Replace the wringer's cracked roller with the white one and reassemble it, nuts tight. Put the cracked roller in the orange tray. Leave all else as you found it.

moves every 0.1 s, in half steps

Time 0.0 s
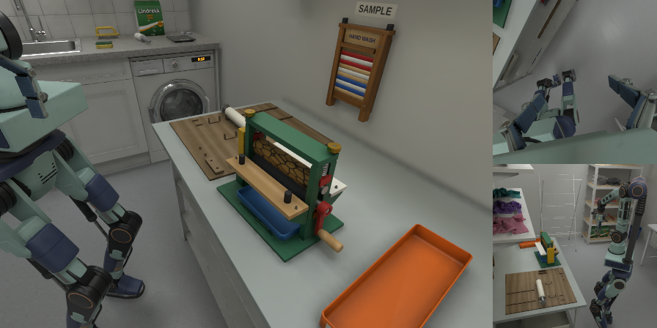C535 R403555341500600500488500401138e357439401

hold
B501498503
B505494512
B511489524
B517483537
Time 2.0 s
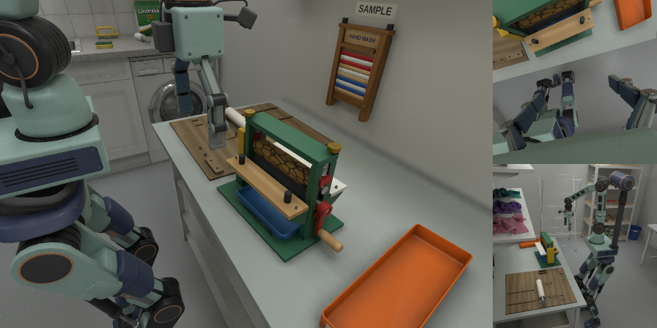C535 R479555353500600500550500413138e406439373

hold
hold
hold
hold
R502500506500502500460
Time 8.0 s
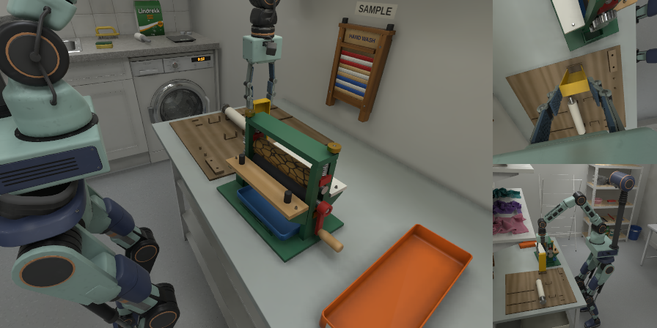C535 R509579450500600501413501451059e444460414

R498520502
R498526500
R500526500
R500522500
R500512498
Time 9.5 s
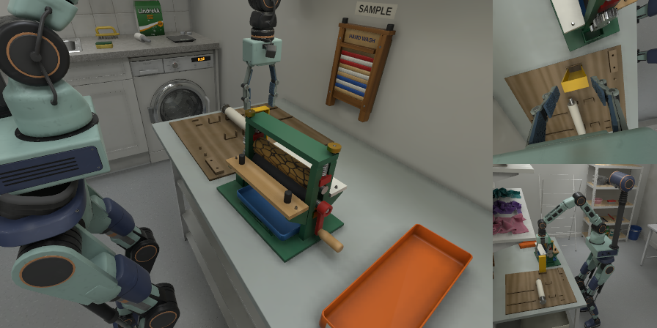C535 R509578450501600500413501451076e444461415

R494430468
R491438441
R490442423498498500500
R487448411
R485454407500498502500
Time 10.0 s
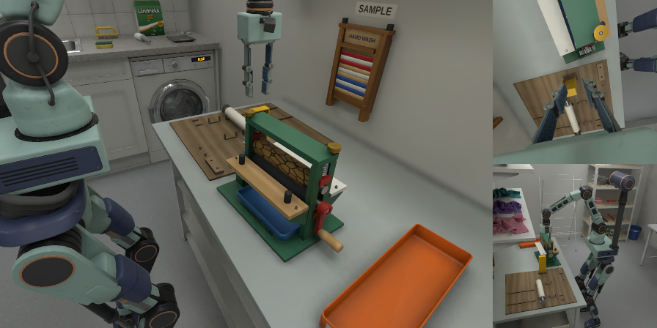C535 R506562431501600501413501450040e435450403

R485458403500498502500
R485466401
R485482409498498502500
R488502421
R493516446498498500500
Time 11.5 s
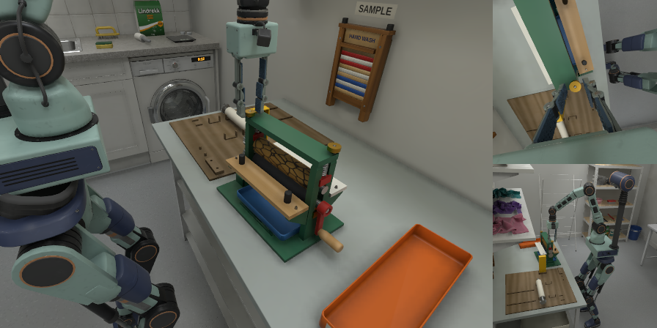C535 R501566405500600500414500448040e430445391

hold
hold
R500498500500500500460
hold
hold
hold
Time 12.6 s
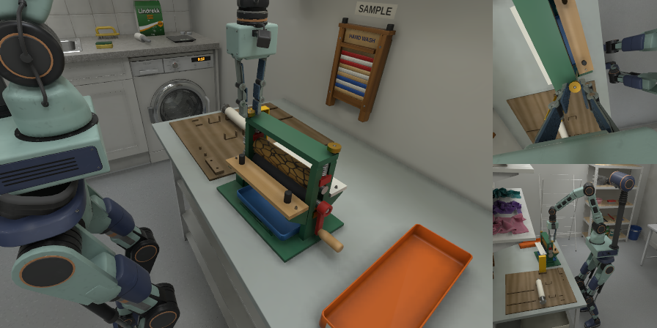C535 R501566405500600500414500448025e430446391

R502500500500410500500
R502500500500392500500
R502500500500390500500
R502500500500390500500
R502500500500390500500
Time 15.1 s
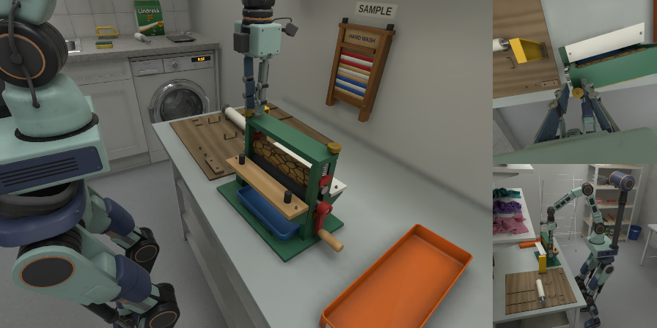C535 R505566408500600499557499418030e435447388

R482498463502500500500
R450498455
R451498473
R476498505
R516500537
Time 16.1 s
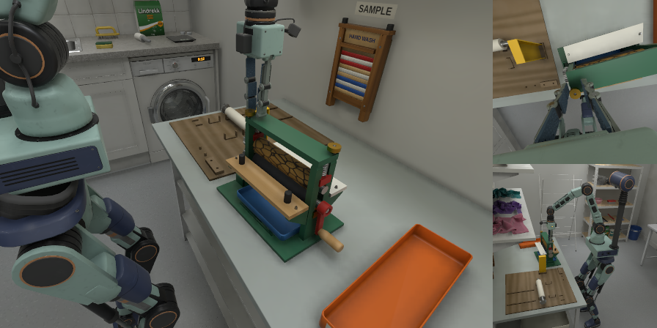C535 R504566406500600500558500418030e434446386

R449498473
R476498507
R516500537
R550502543
R549502529
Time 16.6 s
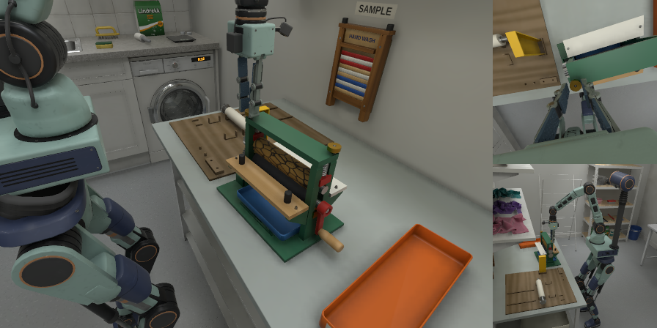C535 R502565407500600499557499418030e433446387

R524502497
R484498463
R452498455
R451498473
R476498505
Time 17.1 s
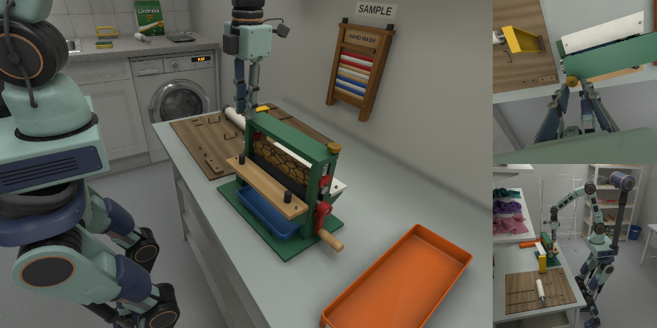C535 R498565402500600500557500418030e429444384

R516500537
R548502545
R549502529
R524500497
R484500463
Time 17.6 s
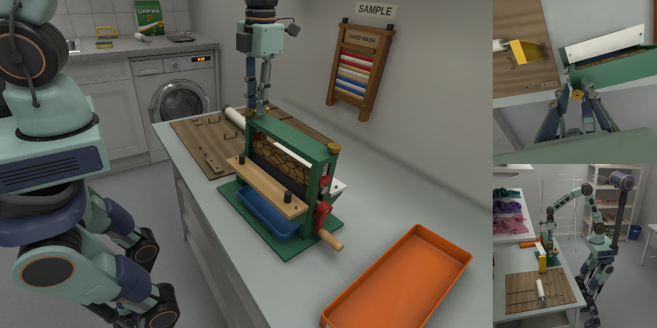C535 R505566407499600499558500418030e435447387

R452498455
R449500473
R476500507
R516500537
R550500543
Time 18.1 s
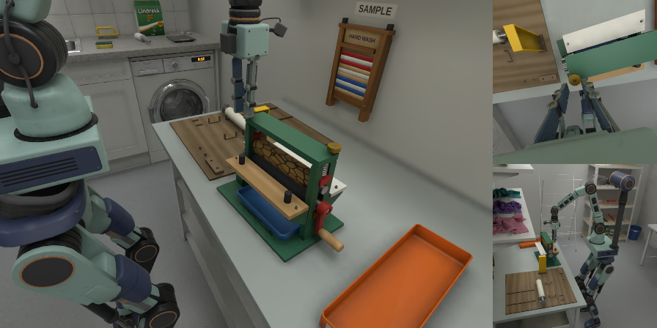C535 R499565404500600499557499418031e430445385

R551500529
R524500497
R482500463
R450500455
R449500473
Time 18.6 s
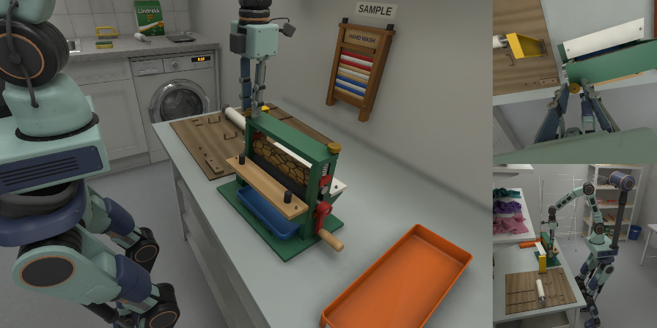C535 R500565404500600501557501418030e431445385

R474500507
R518500537
R550500543
R551500529
R524500495
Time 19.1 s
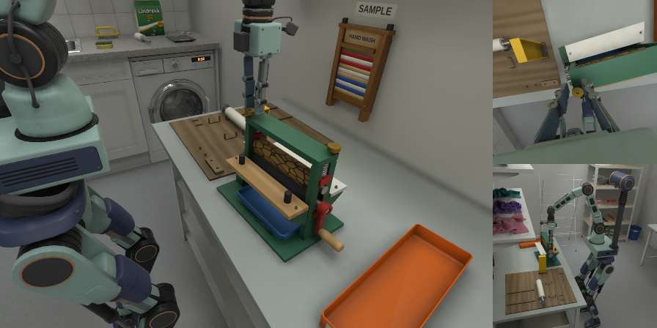C535 R505565408500600499557500418030e435447387

R482500463
R450498457
R451498473
R476500507
R516502537
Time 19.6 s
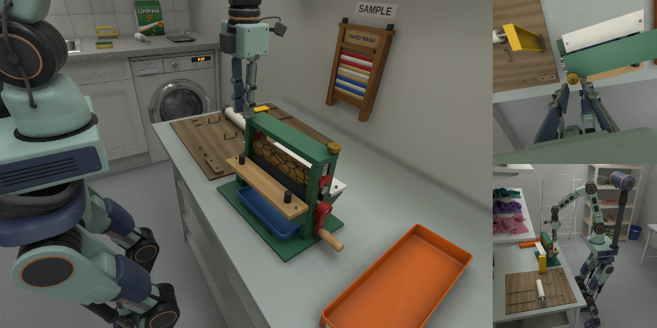C535 R497565403500600500557500418030e428444384

R550500543
R551500529
R524502497
R482500463
R452498455
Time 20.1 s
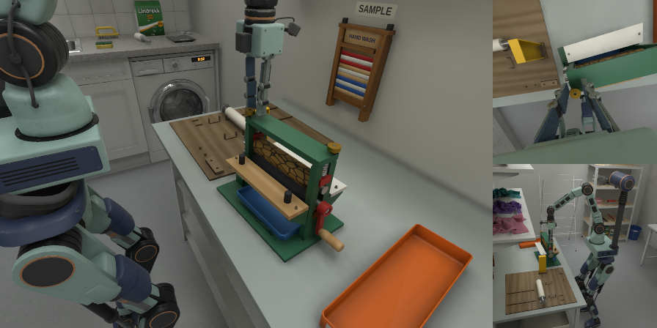C535 R503565406499600500557500418030e433446386

R451498473
R476498507
R518502537
R550502545
R547502527
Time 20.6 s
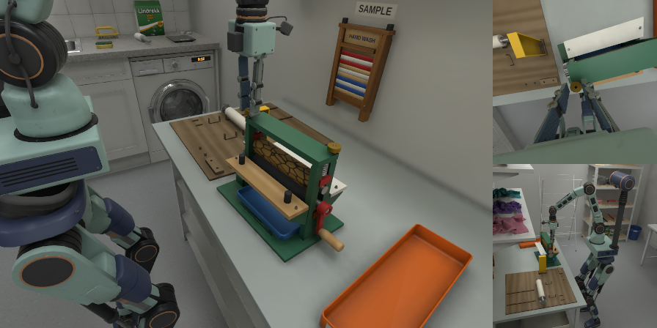C535 R503565407500600499557499418030e433446386

R520500495
R482498463
R452498455
R462500464
R489500481
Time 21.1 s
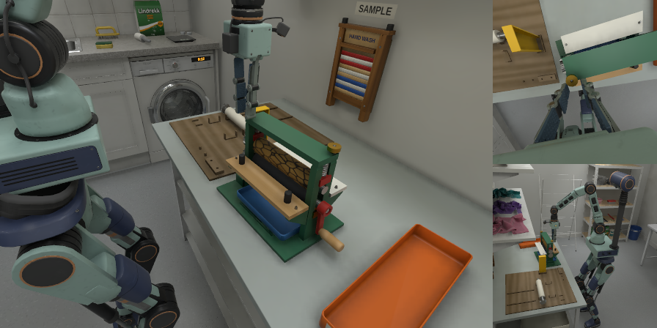C535 R498565401500600500558500418030e429444384

hold
hold
hold
R498500506
R495500516
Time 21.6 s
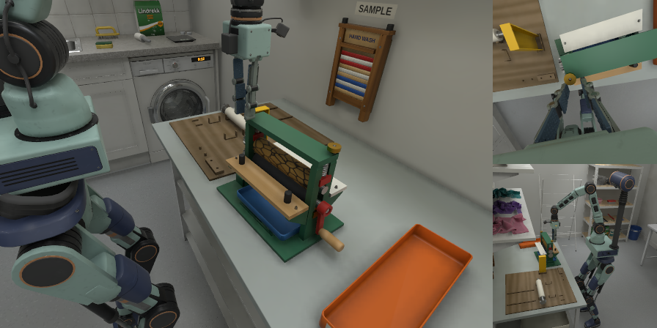C535 R498565401500600500558500418030e429444384

R509500521
R527500519
R521500511
R508500504
hold
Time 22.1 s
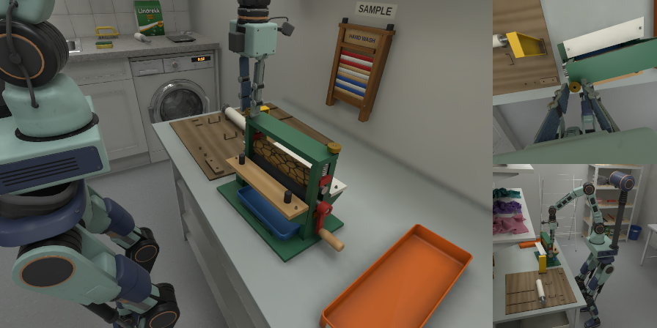C535 R501565405500600500557500418030e432445386

R500500500500500500488
hold
hold
hold
hold
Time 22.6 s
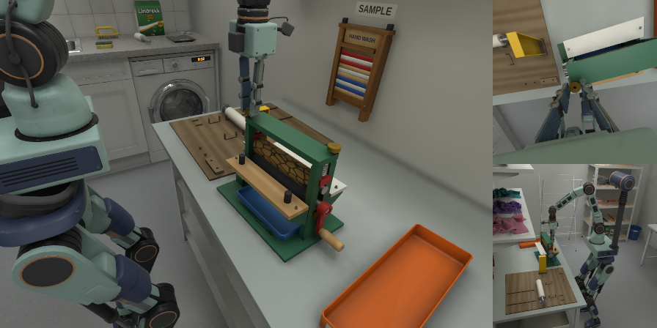C535 R501565405500600500557500418025e432445386

hold
R500500500500492500490
R500498500500454500500
R500496500500414500500
R500494500502396500500
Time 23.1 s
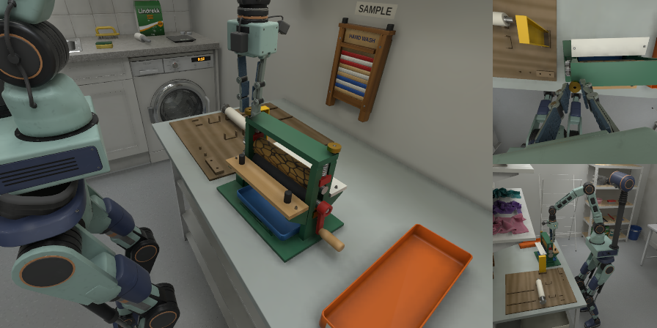C535 R501565405500600500575500434025e432445385

R500496500502402500500
R500498500500438500500
R500498500500476500500
hold
hold
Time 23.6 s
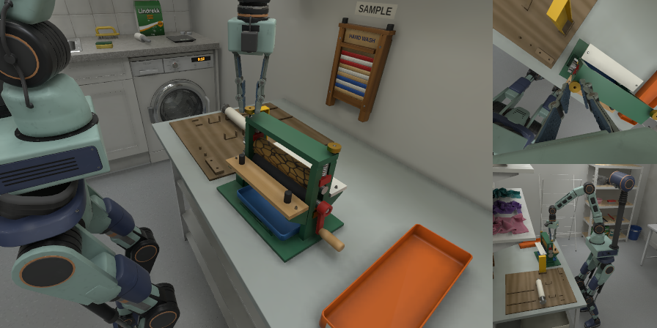C535 R501564405500600500599500487025e432445383

R500488500
R500474502
R493470512
R483478525
R471510547
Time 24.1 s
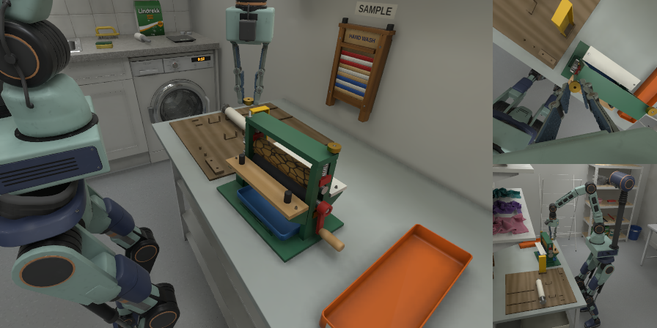C535 R500559408500600500599500486025e428444383

R461546562500502500500
R458568568500510500500
R458578568500522500500
R461580562500534500500
R463584560502544500500
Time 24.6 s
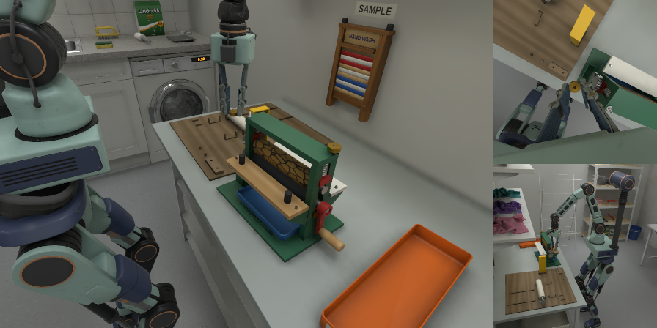C535 R489576425500600499596500471025e434447391

R463588558502550500500
R467588552500554498500
R467594548500556498500
R472596545502556498500
R478598537502550500500
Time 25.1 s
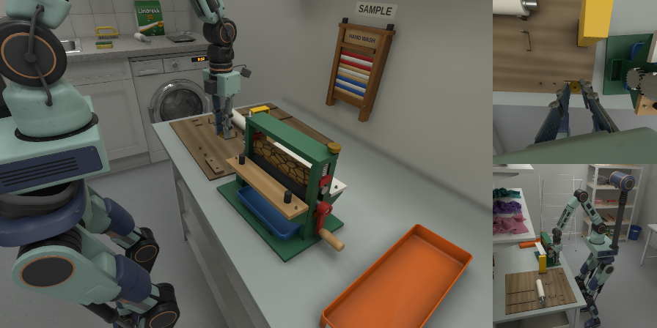C535 R480602440500600500570500428025e444458410

R485598527500544500500
R491582516500532500500
R496562508502520498500
R498542502
R498530500
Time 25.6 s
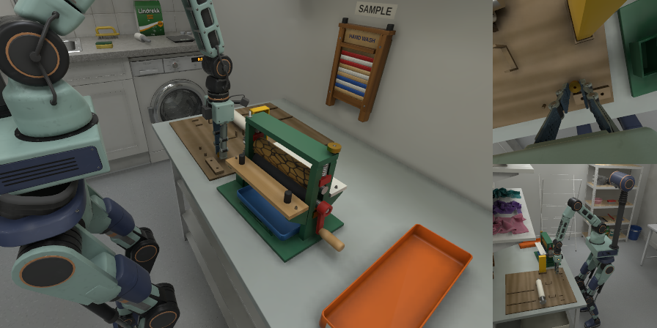C535 R478622444500600500549500413025e451471423

R500514500
hold
hold
R500502498
R500504498
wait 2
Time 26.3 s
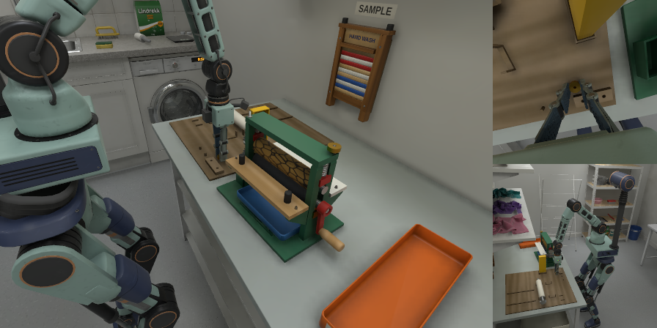C535 R478624444501600501549500413024e452472423

R500504500500500500516
hold
hold
R500500500
R500488500
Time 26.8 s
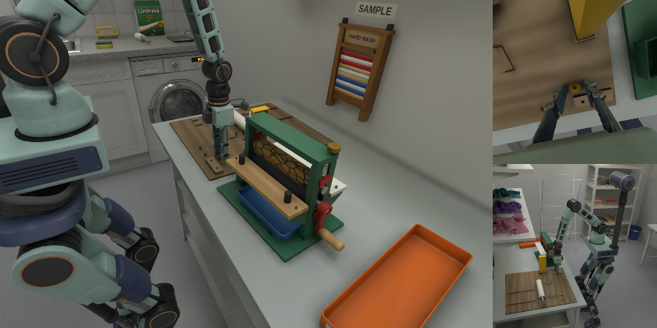C535 R478624444501600501549500413040e452473423

R500468500
R502440496500510500500
R505414488498526500500
R509400478498540500500
R514400469500550502500
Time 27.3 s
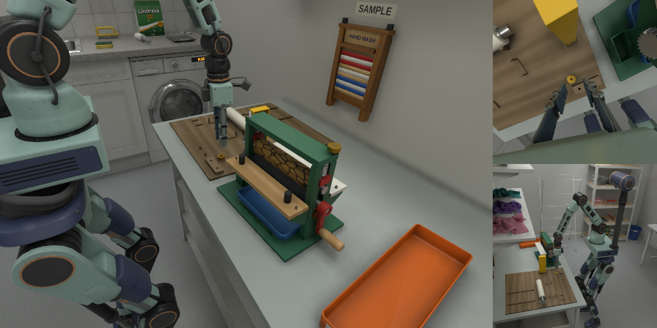C535 R479604441501600500529500404040e442460416

R520402457500558502500
R527408449500562502500
R531412444500566500500
R538416436498568500500
R540422434498568502500
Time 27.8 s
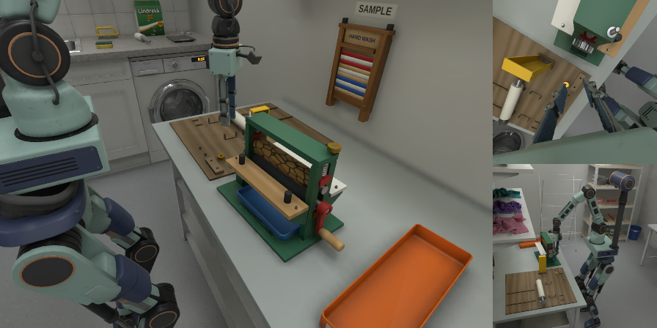C535 R487579426501600501469501405040e429448403

R546428432500568502500
R550432429500564500500
R552436427498560500500
R558440425498556500500
R560446425498550502500
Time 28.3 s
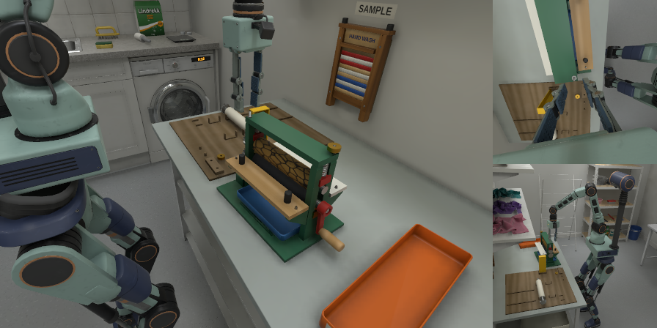C535 R501561405501600501422501437040e426445394

R564450423498538502500
R566456425498520500500
R568462426
R572470424
R578478424
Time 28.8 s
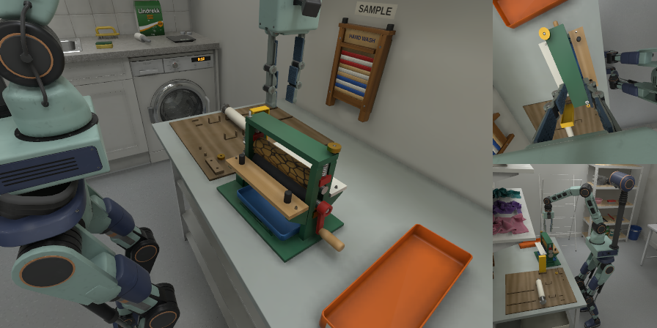C535 R517551386500600500415500448040e436448393

R580486426
R582498426500500498500
R582514430
R573534442
R554552459
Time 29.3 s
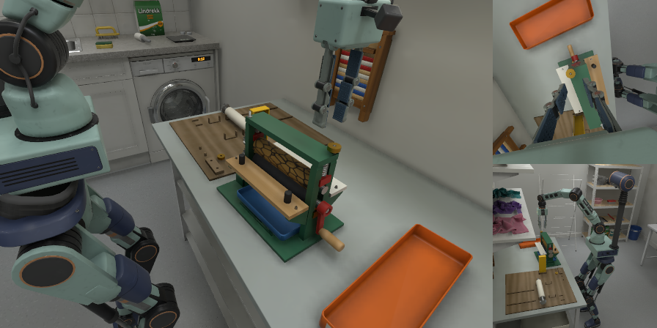C535 R539553367500600500415500448040e457460389

R531550478
R514534493
R504516498
hold
hold
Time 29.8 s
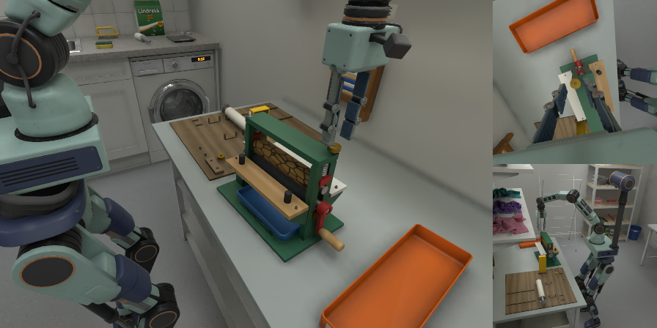C535 R543561364500600500415500448040e462464388

hold
hold
R498514500
R498526500500502502500
R498528502
R500520500500500500500
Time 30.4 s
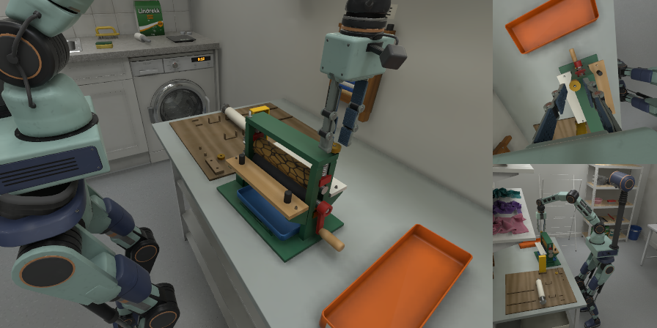C535 R543565364500600500414500449040e463466388

R500510500
R500504500
hold
R500500500500500500460
hold
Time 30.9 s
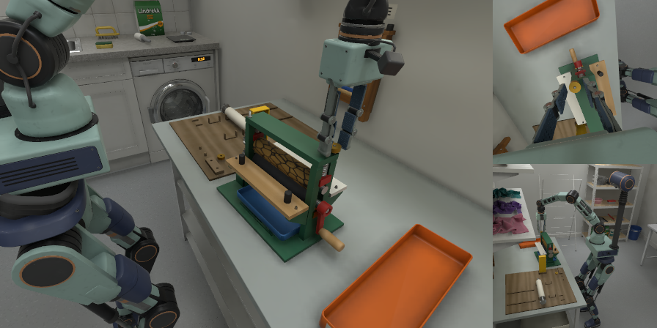C535 R543566364500600500414500448039e464466388

hold
hold
hold
hold
hold
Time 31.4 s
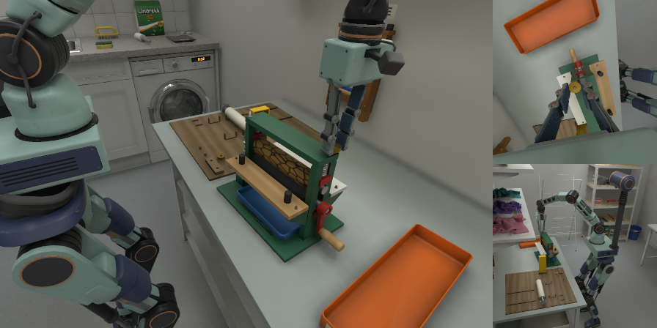C535 R543566364500600500414500449025e464466388

hold
R500500500500454500500
R500500500500408500500
R500500500500392500500
R500500500500390500500
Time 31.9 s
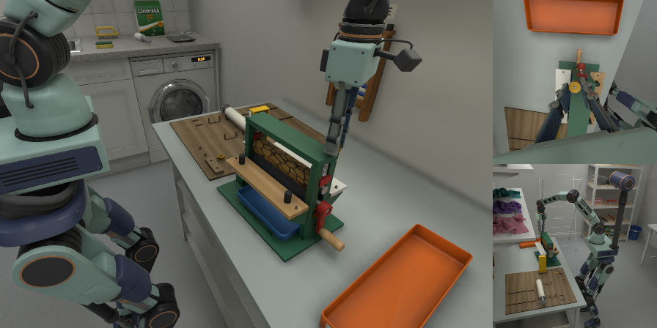C535 R543566364500600500453500412025e463465384

R500500500502390500500
R500500500502392500500
R500500500502392500500
R500500500502398500500
R500500500502438500500
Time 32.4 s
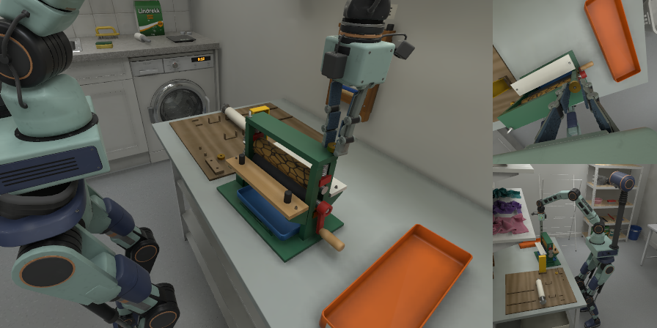C535 R543566364500600499549499413025e462463377

R500500500502478500500
hold
hold
R500500500500500500510
R502500504500500502504
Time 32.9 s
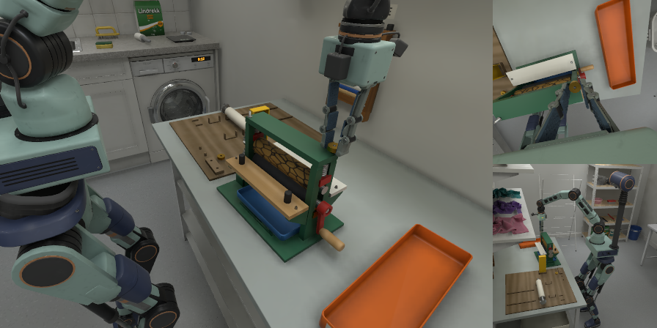C535 R543566364500600499557499418030e462463376

R511500519
R520500529
R523500513
R515500489
R482500463
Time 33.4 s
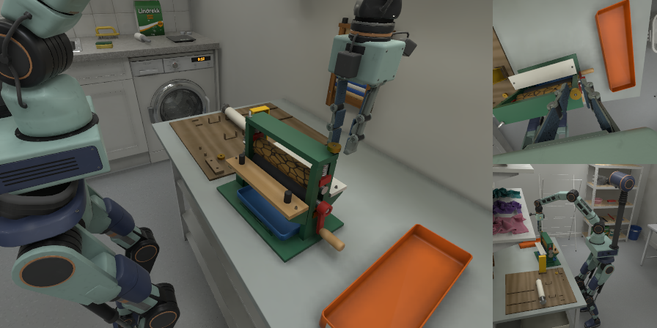C535 R547566366499600500557500418030e465466377

R450500457
R451498473
R474498505
R516500537e509508523
R550500545
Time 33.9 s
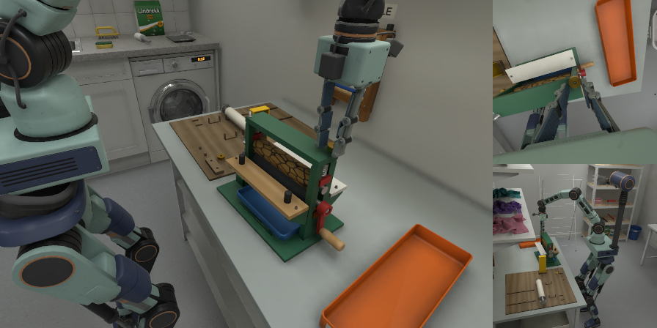C535 R542566364500600499557499418030e461462377

R550500531
R524502495
R484500463
R450500455
R449500473
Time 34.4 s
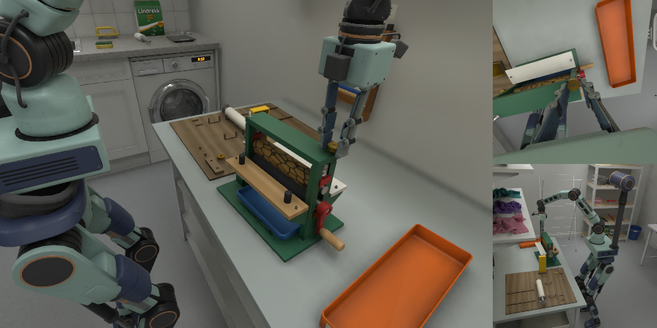C535 R540566362499600500557500418030e462463376

R476498505
R518500537
R548500545
R549500529
R526500497502498500500
